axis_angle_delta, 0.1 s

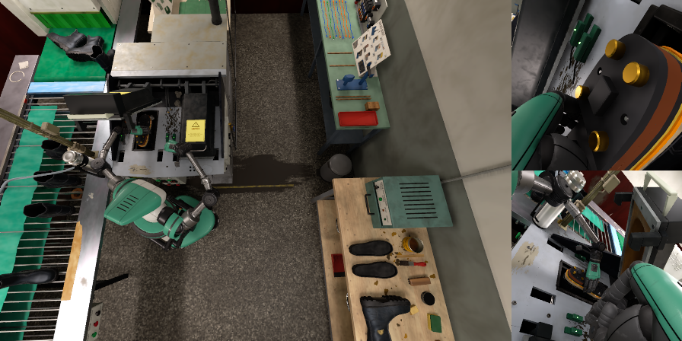R 445 68 1196, 7 26 -96, -27 94 23, 0, tips 21 44 80, 18 48 125, 7 44 74, -10 40 66, -22 38 60. L 505 613 809, 36 22 -91, -53 85 0, 85, tips 16 2 125, 21 -99 126, 4 -96 126, -13 -98 122, -28 -96 107. Base. Camera 291 -637 2448, 24 12 -96, 50 -87 1

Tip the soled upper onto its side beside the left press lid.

right position: 0.1 0.1 0.0; rotation: -0.78 0.62 -0.02 0.1; thumb: 0.1 0.1 0.0; index: 0.0 0.0 0.0; middle: 0.0 0.0 0.0; ring: 0.0 0.0 0.0; little: 0.0 0.0 0.0
left position: 0.0 0.2 -0.7; rotation: 0.43 0.79 -0.44 0.1; gripper: 7.0; thumb: 0.3 -5.5 -0.7; index: -0.1 2.7 0.2; middle: 0.0 1.8 -0.1; ring: 0.1 1.0 0.1; little: 0.0 0.0 0.0
base: 0.0 0.0 0.0
